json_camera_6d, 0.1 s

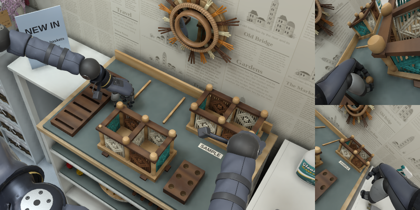R 226 149 1078, -1 65 76, 47 -67 58, 21, tips 15 22 125, 16 72 126, 6 43 74, -10 41 66, -21 39 60. L -124 5 1437, -1 65 76, -99 11 -10, 11, tips 15 -27 125, 15 -63 126, 7 -43 74, -10 -41 66, -21 -39 60. Base. Camera 1931, 1 -65 -76
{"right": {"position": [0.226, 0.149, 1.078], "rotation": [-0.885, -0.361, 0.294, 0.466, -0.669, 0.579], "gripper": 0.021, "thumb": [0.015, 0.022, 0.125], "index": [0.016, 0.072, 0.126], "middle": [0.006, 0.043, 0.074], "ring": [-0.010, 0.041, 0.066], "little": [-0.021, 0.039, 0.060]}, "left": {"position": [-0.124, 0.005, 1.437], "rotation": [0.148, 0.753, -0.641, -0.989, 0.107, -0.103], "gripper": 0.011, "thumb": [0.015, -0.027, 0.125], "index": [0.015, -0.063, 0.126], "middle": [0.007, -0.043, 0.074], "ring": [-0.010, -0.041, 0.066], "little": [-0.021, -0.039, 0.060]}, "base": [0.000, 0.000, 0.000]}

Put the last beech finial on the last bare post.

{"right": {"position": [0.226, 0.150, 1.078], "rotation": [-0.885, -0.361, 0.294, 0.466, -0.669, 0.579], "gripper": 0.021, "thumb": [0.015, 0.022, 0.125], "index": [0.015, 0.072, 0.126], "middle": [0.006, 0.044, 0.074], "ring": [-0.010, 0.040, 0.065], "little": [-0.021, 0.039, 0.060]}, "left": {"position": [-0.124, 0.005, 1.437], "rotation": [0.148, 0.754, -0.640, -0.989, 0.107, -0.103], "gripper": 0.000, "thumb": [0.016, -0.035, 0.123], "index": [0.016, -0.055, 0.123], "middle": [0.007, -0.043, 0.072], "ring": [-0.010, -0.041, 0.064], "little": [-0.021, -0.039, 0.058]}, "base": [0.000, 0.000, 0.000]}
